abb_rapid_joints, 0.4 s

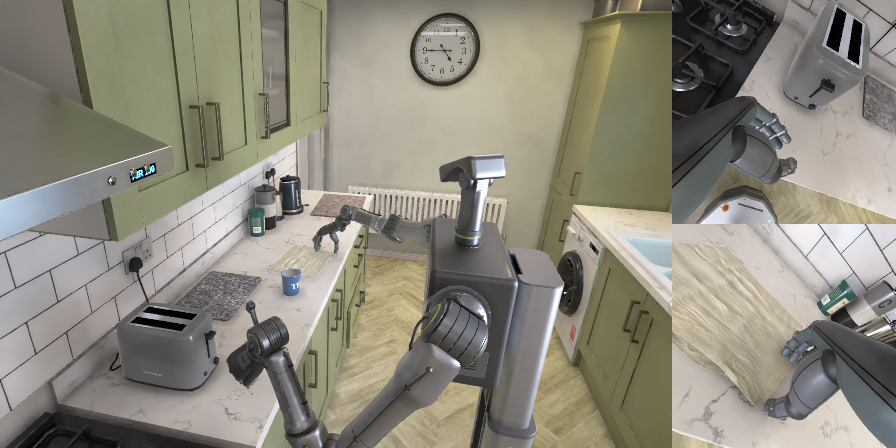R joints 31 62 34 73 -55 -46, 629 -859 928, 2 -11 -99, 100 -3 3, 76, tips 17 8 148, 25 103 149, 5 100 149, -15 101 145, -33 103 130. L joints 29 13 126 37 -115 89, 584 136 1056, 0 -79 -61, -74 -41 53, 25, tips 18 -35 148, 25 -77 149, 5 -77 149, -15 -77 144, -33 -80 130. Torso joints 796. Camera 172 999 1828, 20 -91 -37, -97 -22 2
T_ROB_R: MoveAbsJ [31.5,62.0,33.9,73.2,-54.6,-45.8], vmax, fine, tool0;
T_ROB_R: g_MoveTo 75.9;
T_ROB_R: Set_thumb [17.4,8.1,147.8];
T_ROB_R: Set_index [25.3,103.3,149.1];
T_ROB_R: Set_middle [4.8,100.2,149.0];
T_ROB_R: Set_ring [-14.8,101.2,144.5];
T_ROB_R: Set_little [-33.0,103.4,130.2];
T_ROB_L: MoveAbsJ [29.1,13.2,126.1,37.3,-115.4,88.6], vmax, fine, tool0;
T_ROB_L: g_MoveTo 24.7;
T_ROB_L: Set_thumb [18.2,-34.6,148.0];
T_ROB_L: Set_index [25.0,-76.8,149.0];
T_ROB_L: Set_middle [5.1,-77.2,149.0];
T_ROB_L: Set_ring [-15.2,-77.2,144.4];
T_ROB_L: Set_little [-32.7,-79.6,129.9];
Set_torso [795.5];

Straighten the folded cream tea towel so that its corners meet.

T_ROB_R: MoveAbsJ [32.0,61.7,33.0,72.2,-54.2,-45.0], vmax, fine, tool0;
T_ROB_R: g_MoveTo 73.6;
T_ROB_R: Set_thumb [18.3,12.4,147.8];
T_ROB_R: Set_index [25.3,102.2,149.0];
T_ROB_R: Set_middle [4.8,100.0,149.0];
T_ROB_R: Set_ring [-14.8,98.9,144.5];
T_ROB_R: Set_little [-33.1,101.5,130.2];
T_ROB_L: MoveAbsJ [29.1,13.1,126.0,37.2,-115.4,88.6], vmax, fine, tool0;
T_ROB_L: Set_thumb [17.9,-34.1,147.7];
T_ROB_L: Set_index [25.0,-76.7,148.9];
T_ROB_L: Set_middle [5.2,-77.3,149.1];
T_ROB_L: Set_little [-32.8,-79.5,130.0];
